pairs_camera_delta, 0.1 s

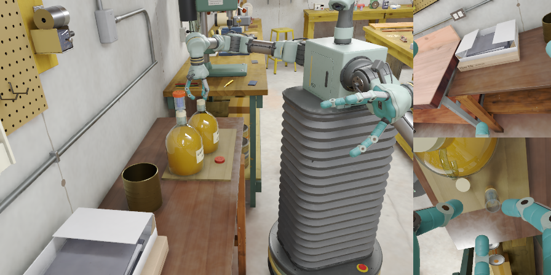R -30 -192 1534, 8 89 46, -60 -33 73, 49, tips 0 -32 146, 29 17 146, -28 16 146. L 315 -42 768, -94 34 0, -18 -49 85, 142, tips 0 82 147, 71 -41 147, -71 -41 147. Base. Camera 740, -6 -89 -45

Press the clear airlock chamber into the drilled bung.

R: position x=+2 y=+27 z=+59 rotation rx=+0.1 ry=+3.0 rz=+1.9 grip=+1 thumb thumb_x=+0 thumb_y=+0 thumb_z=+0 index index_x=+0 index_y=+0 index_z=+0 middle middle_x=+0 middle_y=+0 middle_z=+0 | L: position x=+0 y=+0 z=+0 | base forward=+0 left=+0 turn_left=+0.0
